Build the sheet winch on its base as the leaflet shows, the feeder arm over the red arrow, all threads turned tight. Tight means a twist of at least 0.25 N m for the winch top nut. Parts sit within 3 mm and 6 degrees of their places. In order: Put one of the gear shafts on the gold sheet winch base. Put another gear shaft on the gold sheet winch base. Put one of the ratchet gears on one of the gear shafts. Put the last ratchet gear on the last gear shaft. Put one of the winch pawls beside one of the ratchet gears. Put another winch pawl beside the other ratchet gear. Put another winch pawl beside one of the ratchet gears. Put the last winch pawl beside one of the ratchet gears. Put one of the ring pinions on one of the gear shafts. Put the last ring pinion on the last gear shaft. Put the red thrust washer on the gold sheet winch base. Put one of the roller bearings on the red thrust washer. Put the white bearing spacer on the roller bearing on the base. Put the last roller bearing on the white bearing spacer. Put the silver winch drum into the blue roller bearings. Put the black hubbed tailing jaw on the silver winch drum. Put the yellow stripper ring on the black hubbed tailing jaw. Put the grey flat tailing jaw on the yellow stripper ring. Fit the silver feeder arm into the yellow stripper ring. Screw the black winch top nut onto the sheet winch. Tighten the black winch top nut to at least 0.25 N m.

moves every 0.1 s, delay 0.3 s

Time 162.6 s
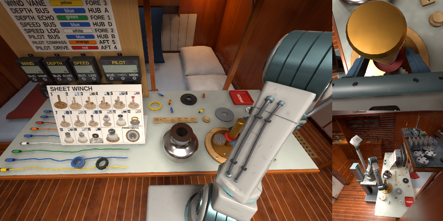C547 R577642339441579514524500597070e558531303 E499547

R509450496501495500500
R503445498500493500500
R497445498499492501500
R484450497499490501500
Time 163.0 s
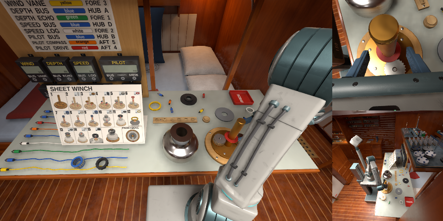C547 R582629338440579513521499598070e557528297 E499547

R469459495500489500500
R455478494500490500500
R447496493500491501500
R445508494500491501500
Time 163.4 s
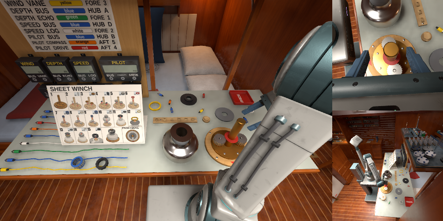C547 R578607336439579505509500600070e551524286 E499547

R445512493500492500500
R445513493500492500500
R446513493500492500500
R446513493500493501500
